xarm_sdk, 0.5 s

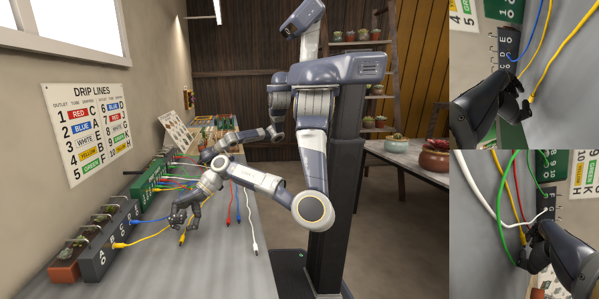R 487 -328 2, 32 -57 -76, 88 47 2, 9, tips 17 30 107, 18 64 108, 7 43 74, -10 40 66, -21 39 59. L 488 306 27, 10 65 -75, -99 15 0, 9, tips 17 -30 107, 18 -64 108, 6 -44 74, -10 -40 66, -21 -39 60. Base. Camera 331 846 458, 3 -95 -30, -100 -2 -4
right.set_servo_cartesian([486.5, -327.9, 2.4, 178.2, 40.8, 116.7])
right.set_gripper_position(77)
right.move_thumb(17.1, 29.9, 106.6)
right.move_index(17.6, 64.0, 107.8)
right.move_middle(6.5, 43.1, 73.9)
right.move_ring(-9.6, 39.8, 65.7)
right.move_little(-21.1, 38.7, 59.4)
left.set_servo_cartesian([487.6, 305.9, 27.0, -180.0, 41.0, -98.6])
left.set_gripper_position(79)
left.move_thumb(17.4, -30.0, 106.8)
left.move_index(17.8, -64.1, 107.7)
left.move_middle(6.4, -43.8, 74.5)
left.move_ring(-10.0, -40.4, 66.2)
left.move_little(-21.0, -38.9, 59.7)
base.move(0.0, 0.0, 0.0)

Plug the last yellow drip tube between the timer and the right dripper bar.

right.set_servo_cartesian([488.2, -326.1, 2.8, 179.8, 40.8, 117.7])
right.set_gripper_position(79)
right.move_thumb(17.2, 29.7, 106.7)
right.move_index(17.2, 64.5, 107.7)
right.move_middle(5.8, 43.2, 74.4)
right.move_ring(-9.6, 39.9, 65.5)
right.move_little(-21.4, 39.4, 58.8)
left.set_servo_cartesian([487.8, 306.0, 26.9, -180.0, 41.0, -98.6])
left.set_gripper_position(83)
left.move_thumb(17.5, -29.9, 106.8)
left.move_index(17.8, -63.6, 107.6)
left.move_middle(6.4, -43.9, 74.6)
left.move_little(-20.7, -38.8, 59.7)
base.move(0.2, 0.0, 0.0)
